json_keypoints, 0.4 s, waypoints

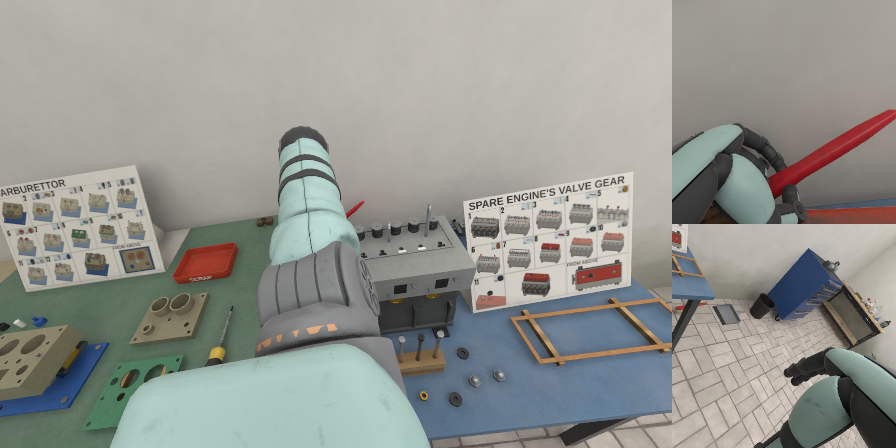R 456 -325 1073, 0 0 -100, 98 21 0, 81, tips 13 -10 103, 18 89 104, 3 90 105. L 142 745 812, 79 2 -62, 6 -100 3, 4, tips 14 -27 90, 16 -49 90, 5 -38 52. Base. Head 80 39. Camera 80 86 1365, 5 77 -64, 97 -18 -14
{"right": {"points": [455.8, -325.0, 1193.5, 406.8, -336.1, 1073.5, 505.1, -314.7, 1073.5], "thumb": [12.7, -10.4, 103.3], "index": [17.8, 89.1, 104.2], "middle": [3.4, 89.6, 105.2]}, "left": {"points": [47.9, 741.5, 886.1, 142.9, 732.7, 812.4, 141.5, 756.4, 811.6], "thumb": [14.4, -27.2, 89.8], "index": [16.3, -49.5, 90.4], "middle": [5.5, -37.6, 52.3]}, "base": [0.0, 0.0, 0.000], "head": [1.389, 0.673]}

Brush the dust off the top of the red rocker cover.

{"right": {"points": [455.4, -325.9, 1193.5, 406.5, -336.8, 1073.4, 504.8, -315.4, 1073.6], "thumb": [12.6, -10.2, 103.3], "index": [17.8, 89.0, 104.3], "middle": [3.4, 89.4, 105.3]}, "left": {"points": [103.4, 733.0, 884.9, 199.2, 716.2, 813.8, 200.0, 736.1, 813.0], "thumb": [17.5, -46.2, 78.8], "index": [18.3, -33.4, 80.2], "middle": [5.4, -37.7, 52.3]}, "base": [0.0, 0.1, 0.000]}
